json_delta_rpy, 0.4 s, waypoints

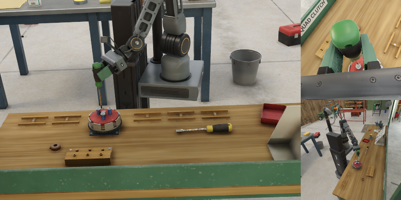R -174 -416 1067, -63 -66 -40, -72 69 1, 33. Base. Camera 357 -1747 1740, -21 84 -49, 98 22 -4

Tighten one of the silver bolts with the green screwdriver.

{"arm": {"position": {"x": 1.0, "y": 0.4, "z": -1.5}, "rotation": {"roll": -0.4, "pitch": 0.3, "yaw": 2.2}, "grip": 0.00}}
